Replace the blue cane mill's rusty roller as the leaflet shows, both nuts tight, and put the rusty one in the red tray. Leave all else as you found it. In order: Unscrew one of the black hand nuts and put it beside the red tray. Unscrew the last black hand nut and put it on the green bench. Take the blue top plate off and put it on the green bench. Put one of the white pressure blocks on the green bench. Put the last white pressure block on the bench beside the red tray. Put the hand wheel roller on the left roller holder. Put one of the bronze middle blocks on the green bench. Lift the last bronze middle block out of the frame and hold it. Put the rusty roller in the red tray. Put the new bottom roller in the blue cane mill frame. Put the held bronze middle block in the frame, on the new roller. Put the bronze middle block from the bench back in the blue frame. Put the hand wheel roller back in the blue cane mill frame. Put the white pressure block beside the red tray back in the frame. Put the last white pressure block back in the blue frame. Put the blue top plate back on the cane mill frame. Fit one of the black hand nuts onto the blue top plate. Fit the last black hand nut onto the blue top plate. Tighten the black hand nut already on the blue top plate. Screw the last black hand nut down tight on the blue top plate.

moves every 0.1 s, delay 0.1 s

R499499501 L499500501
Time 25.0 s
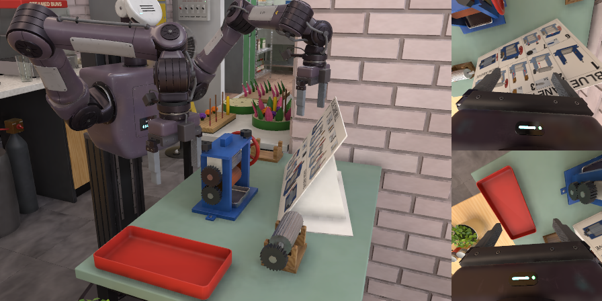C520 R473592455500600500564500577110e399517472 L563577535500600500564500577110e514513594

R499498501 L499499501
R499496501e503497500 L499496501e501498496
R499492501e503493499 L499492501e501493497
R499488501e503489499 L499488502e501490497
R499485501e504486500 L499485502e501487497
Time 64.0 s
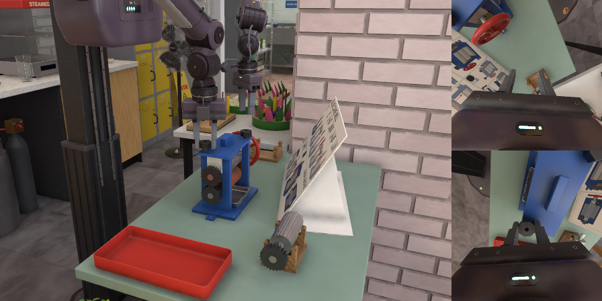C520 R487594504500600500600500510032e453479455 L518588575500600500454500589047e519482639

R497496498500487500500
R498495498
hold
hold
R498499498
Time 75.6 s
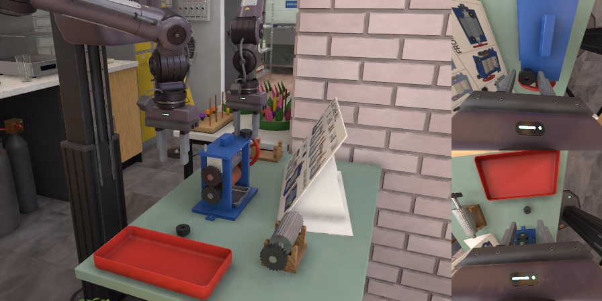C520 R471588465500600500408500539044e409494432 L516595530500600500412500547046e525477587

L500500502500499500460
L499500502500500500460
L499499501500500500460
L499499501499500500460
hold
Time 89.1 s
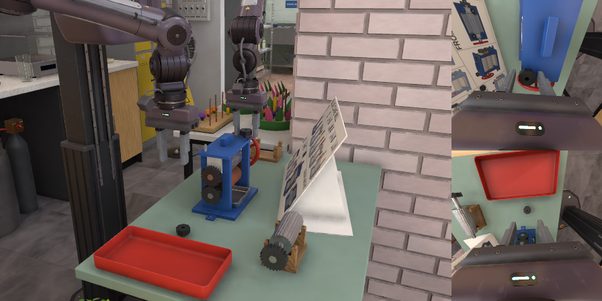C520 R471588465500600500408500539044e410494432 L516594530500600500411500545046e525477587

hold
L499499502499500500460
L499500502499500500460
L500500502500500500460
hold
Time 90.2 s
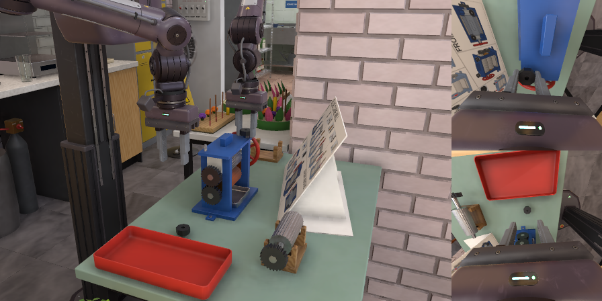C520 R471588465500600500408500539044e410494432 L515595531500600500407500536032e525478588

L500499500500450500500
L500499500500446499500
L500499500500445500500
L501499500500445500500e501514507
L501499500500445500500
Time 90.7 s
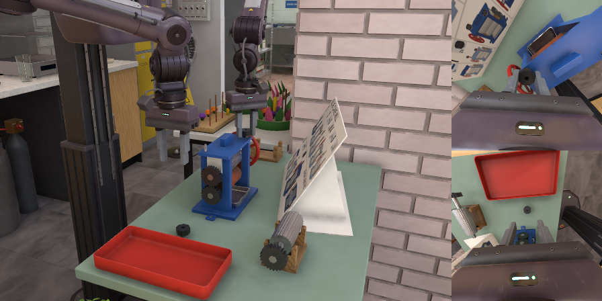C520 R471588465500600500408500539044e410494432 L515594531500600500412500453032e526485592

L501499500500445500500
L501499500499445499500e500511505
L501499501499445499500
L501499501500445500500
L501499501500445500500
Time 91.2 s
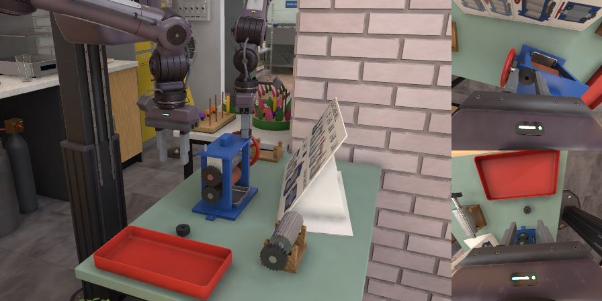C520 R471588465500600500408500539044e410494432 L515594531500600500494500400032e526492596

L501499501499445499500
L501499501499445499500
L501499501500445500500e499507503
L501499501500445500500e500499498
L501499502500445499500e500499499
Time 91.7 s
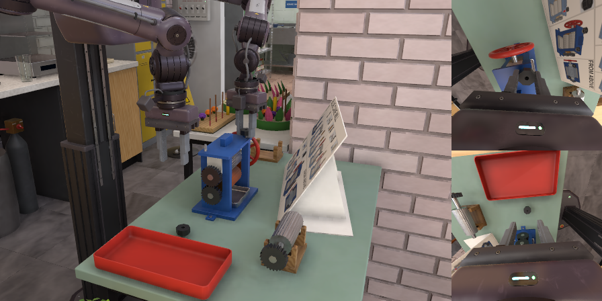C520 R471588465500600500408500539044e409494432 L515594530500600500583500444032e526499598

L501499502500445499500e500499498
L501499502500445500500e500501500
L500499502499446500500e500499498
L500499502500446499500e500500499
L500499502500451500500
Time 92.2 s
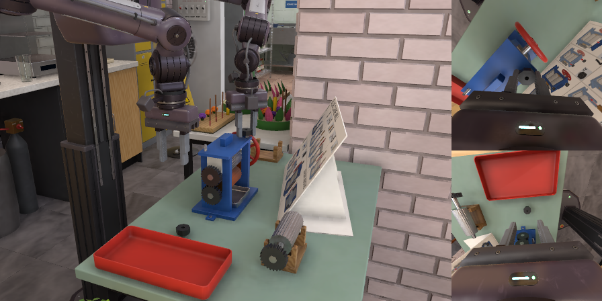C520 R471588465500600500408500539044e410494432 L516594530500600500590500543032e526499598

L500499502500459500500
L500497502500473499500
L499495502500488499500
L499495501
hold
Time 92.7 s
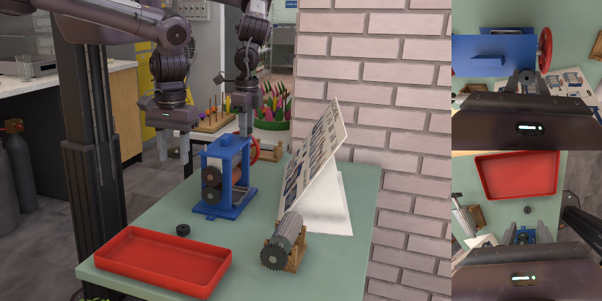C520 R471588465500600500408500539044e409494432 L516593530501600500547499588032e525501599

hold
R500499503500500500496 L499497501e501495498
R505497512 L499486501e503483498
R512494523e526497505 L500475503500503500500e504476501
R520492536e540494509 L503475515500514500500e504473510
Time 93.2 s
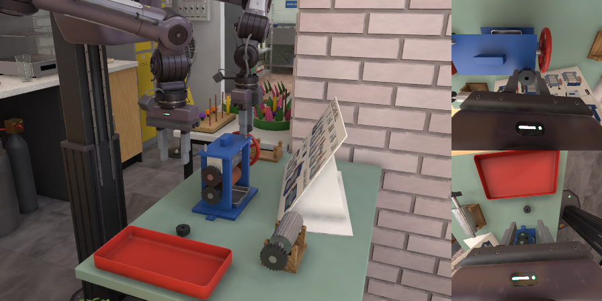C520 R472588466500600500408500539044e411494433 L515590530501600500547500588032e526498599

R525490545e550489514 L506484527500527501500e503473521
R527489549e553484519 L510503538500539501500e501484528
R527489550e553483525 L511521544500546500500
R527489549e551483530 L510534542500545500500
R526489548e546488533 L508540536500540500500e496515523
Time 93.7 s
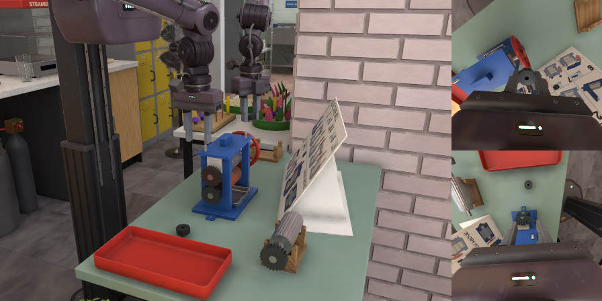C520 R485583489500600500408500539040e437488441 L520588545500600500587500549032e527488612

R526490547e541494535 L507545530500533499500e496519515
R525493545e538491538 L506549525500528499500e497519504
R520506536e530497535 L505549522500526500500e498517498
R514521525 L504549522500525500500e497520498
R506530512 L504548519500523499500e495525500
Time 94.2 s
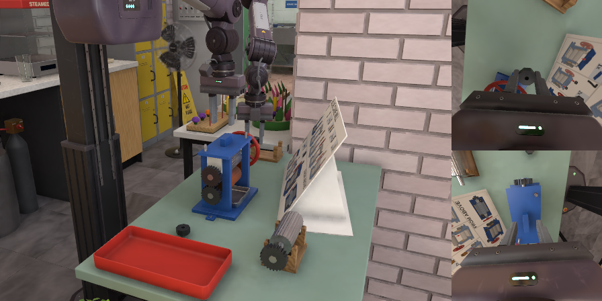C520 R499581514500600500408500539040e458483460 L524614562500600500599500489032e525496619

R500531503e504524507 L503546515500519499500e494527496
R498524499e501521503 L501537509500512499500e494524494
R498515499 L500527504500505499500e495519493
R498507499 L499517501
L499509501499500500500
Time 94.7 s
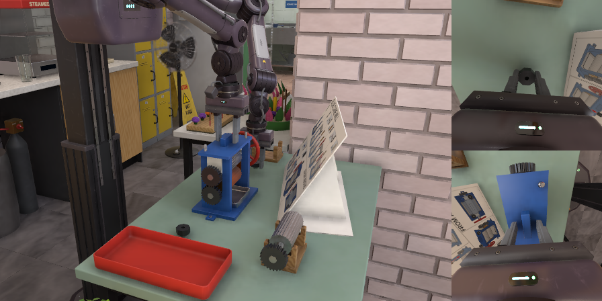C520 R501595517500600500408500539040e461492465 L526636569500600500592500461032e522509617

L499505500
L499504500
hold
hold
hold
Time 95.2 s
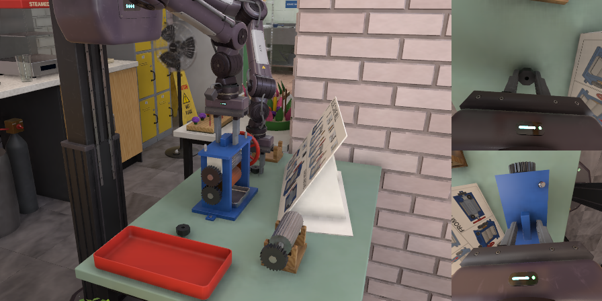C520 R501595517500600500408500539040e461493465 L526640569500600499592499461032e522511616

hold
R498499500
R497499499 L498499499
R498499498
L498499499
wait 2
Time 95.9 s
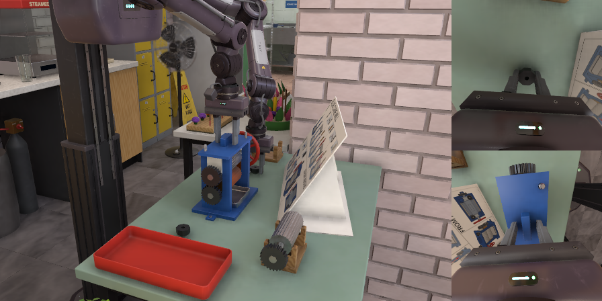C520 R501595517500600500408500539040e461492465 L526640569500600499592499462032e522511616

R498499500500500500460 L499499500500501500512
hold
hold
hold
hold
hold
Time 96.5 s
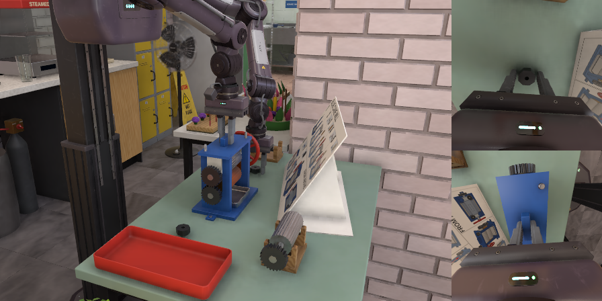C520 R501595517500600500408500539015e461492465 L526640569500600499592500461044e522511616

hold
R498491500
R498482500 L498498500
R499474500 L498486500
R497469498 L498472499
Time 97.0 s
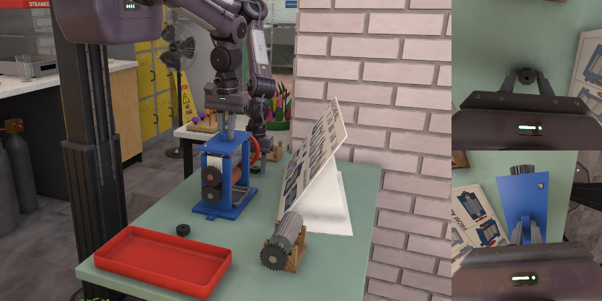C520 R501591517500600500408500539015e461491464 L526639569500600500592500461044e522511616

R489468495 L497460496500504500500
R477472489e488477484 L495452493501510500500e503487504
R464487481e481478478 L491448485501519500500e507471500
R453503475e474491473 L487448479500526500500e509465490
R449513473e470504472 L486448475500530500500e507469486
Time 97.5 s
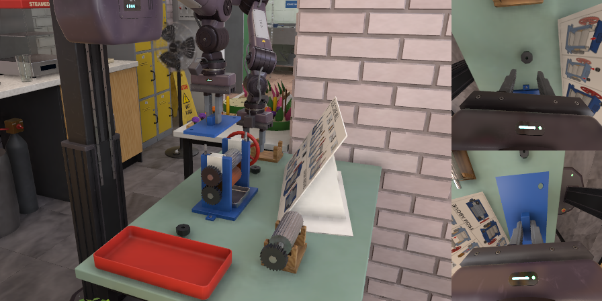C520 R490579511500600500408500539015e454480456 L524615564500600499582499442044e524499621

R450516473e467512472 L486449474501532500500e506471486
R456526478e469519476 L484453470501538500500e506473477
R465537483e477522484 L482460466500545500500e505476468
R473546487 L480471463500549500500e502479459
R479550490 L480482461501550500500
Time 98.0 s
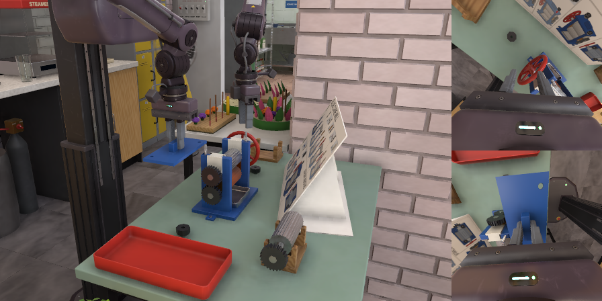C520 R466598498500600500408500539015e437491442 L514590545501600499513499401044e527481607

R481552491 L482500465501544500500
R481551490 L485517473500535500500
R483550492e481537500 L491527486499520500500
R485548494 L497529497
R490540497 L499524502
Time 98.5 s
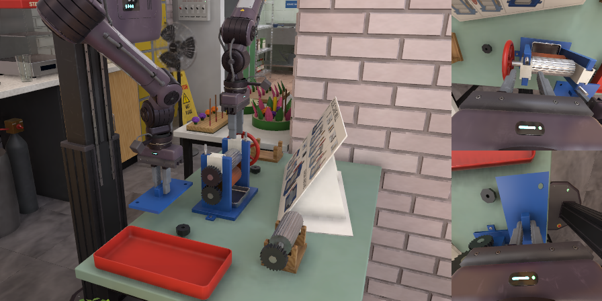C520 R457625493500600500408500539015e431505442 L508597533501600500461500408044e526483591

R496529500e494522507 L500515503500500500500
R498517501e493517505 L500507502
R499508500
R500504500
R500503501
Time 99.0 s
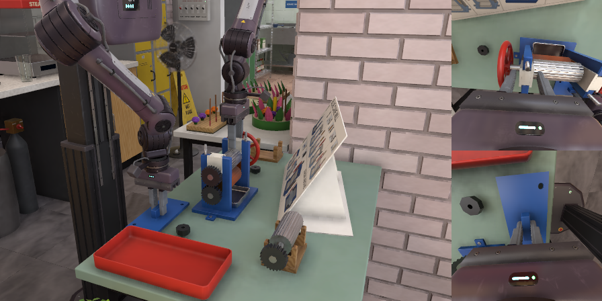C520 R455638492500600500408500539015e427516444 L508603533501600500461500408044e526488589

R500501501
hold
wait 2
R499499501
L500500502
hold
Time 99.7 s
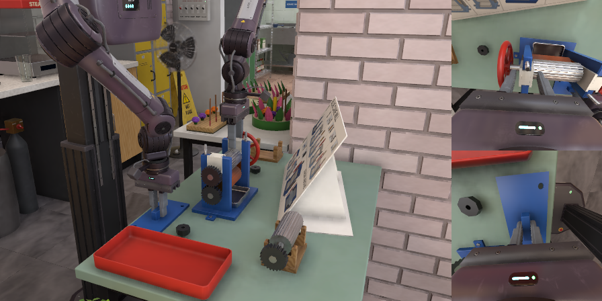C520 R455638492500600500408500539015e427517445 L508603533501600500461500408044e526488589

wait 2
R500500501500500500528 L500499501500500500460
L500499501500500500460
L499499501500500500460
L499500501500500500462
hold
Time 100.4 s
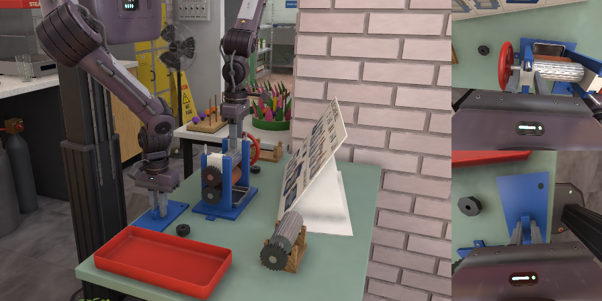C520 R455638492500600500408500539020e427517445 L508603534501600500461501408026e526488589

hold
hold
hold
R499492501 L499495501
R499478501 L499484501
R502464501500498500500 L499473501
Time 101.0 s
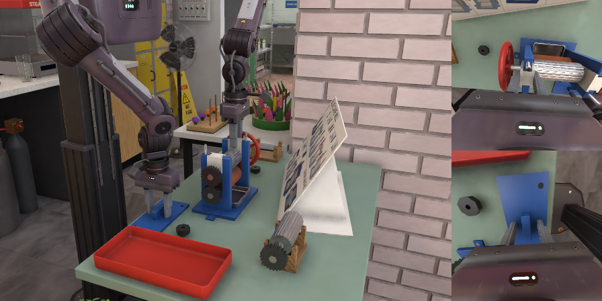C520 R455636493500600500408500539043e426515443 L508601534500600500461501408025e526486590

R505456502500493500500 L499465502e501478508
R512452503500485500500 L499461501e500476507
R522451505500475500500 L499460501e499475507
R528451506499467500500 L497465507
R530452507499465500500 L492477517
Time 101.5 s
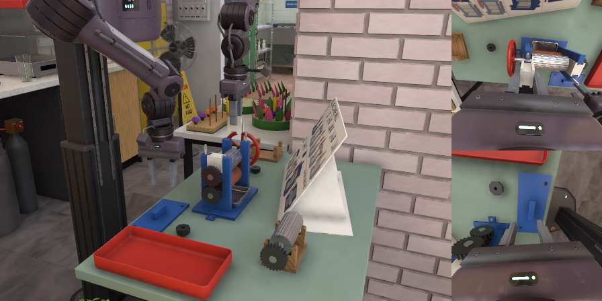C520 R463611494501600500401501511043e431500440 L508581534501600500461500408025e526473596

R530453508500464501500e525467508 L487495528
R533455509500460501500 L483515536
R536462509499456500500 L481529540
R540475509500453500500 L481535539
R539493508500454500500e528486521 L484538534e501533522
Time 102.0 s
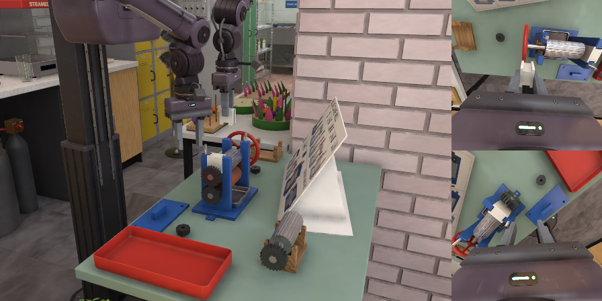C520 R479589497500600500416500446043e441487444 L501585549500600500461500408025e527476605

R532513506500462500500 L487543527e500542523
R521527504500474500500 L489548522e496545519
R509532502 L490550518e493544516
R500528500500497499500 L491550514e492538511
R497519499 L493549511e491534507
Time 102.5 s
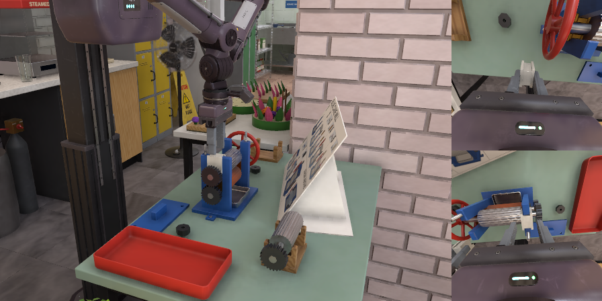C520 R494597500499600500460499408043e453487454 L495610563500600501461501408025e525498616

R498510499 L494543508e490531506
L496533505499500500500
L499522502
L500513500
R499500500 L499507499
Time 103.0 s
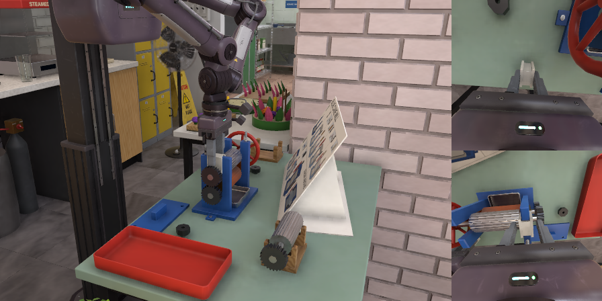C520 R494603500500600500461500408043e453491455 L493631567500600500461500408025e521512618

L498505499
L499503500
R498499500 L499501500
hold
hold
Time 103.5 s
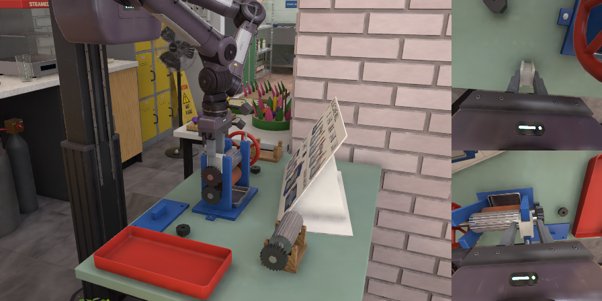C520 R494603500500600500461500408043e453491455 L493634567500600500461500408025e521514617

R499499500500500500460 L499501500500500500540
R499499500500500500460 L499501500500500500540
R499500500500500500460 L499501500500500500540
R499500500 L499501500500500500540
R499499500500500500461 L499499500500500500530
hold
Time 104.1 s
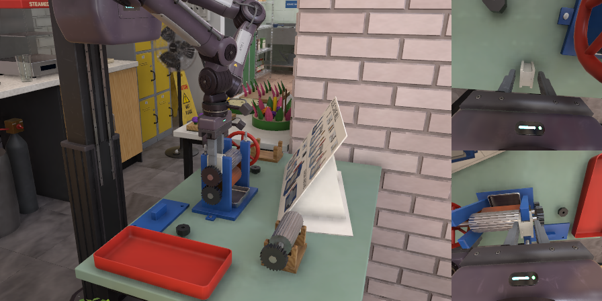C520 R494603500500600500461500408026e454491455 L493634567500600500461500408055e520514616

R498499500
hold
hold
hold
R499498500
R499489500
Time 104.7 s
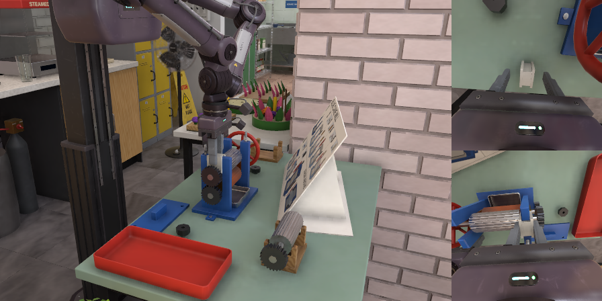C520 R494603500500600500461500408025e453491455 L493634567500600500461500408070e520514616

R499478500
R499469500
R498463500
R498460500
R499461499500502500500 L499498500
